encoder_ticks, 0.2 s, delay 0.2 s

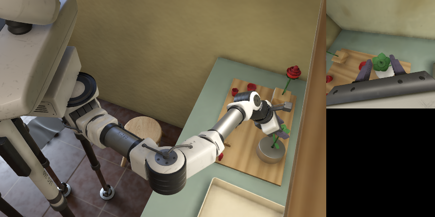R joints 44 103 -98 101 -121 54 67, 910 70 179, 72 8 -69, 10 -99 -1, 51. Torso joints 610. Base. Camera 527 -522 998, -4 62 -78, 100 7 0
2548,3220,937,3195,674,2663,2808,51,610,0,0,2048

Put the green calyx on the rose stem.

2548,3218,935,3196,670,2662,2810,66,610,0,0,2048
